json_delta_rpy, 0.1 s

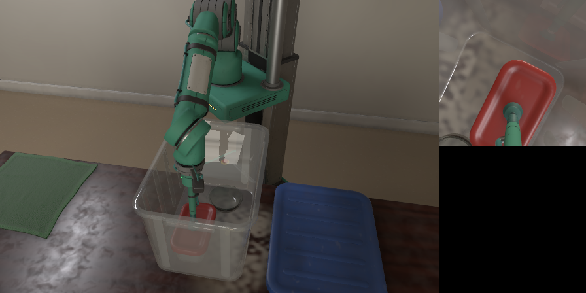R 526 541 68, 0 0 -100, 99 -16 0, 0. Camera 836 1122 844, -44 -65 -61, -83 56 0

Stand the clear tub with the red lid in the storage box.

{"arm": {"position": {"x": 0.2, "y": 0.2, "z": -0.5}}}
